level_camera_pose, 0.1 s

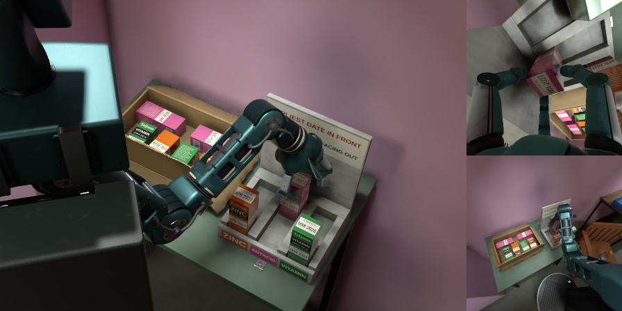R 174 1073 860, 9 98 15, -100 9 3, 62, tips 0 -40 153, 34 20 153, -34 20 152. Camera 2002, 2 76 65, 100 -3 0
R544768465509598515400509503062t500500500i500500500m500500500

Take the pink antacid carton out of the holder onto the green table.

R544768465509598515400509503056t500504500i496498500m505497500
